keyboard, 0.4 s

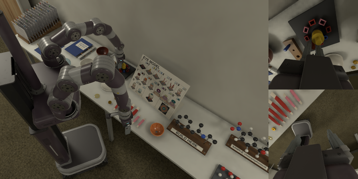R -18 1069 541, 0 100 0, 37 0 -93, 94. L -79 1212 1158, -1 100 0, 29 0 -96, 21. Base. Camera 1275, 3 80 60, 100 -4 0

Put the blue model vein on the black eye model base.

L> r15
